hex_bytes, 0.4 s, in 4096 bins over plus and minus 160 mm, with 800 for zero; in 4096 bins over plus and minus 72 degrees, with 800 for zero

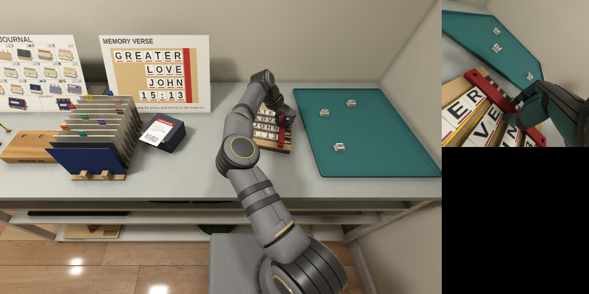R 241 590 557, 1 100 0, 96 -1 -26, 8, tips 13 25 104, 14 54 106, 5 38 52. Base. Head 0 53. Camera 634, 0 80 61, 100 0 0

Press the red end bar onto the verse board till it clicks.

7F57FC776800800800C627FA7738037FF8958078007F3834800800800800800
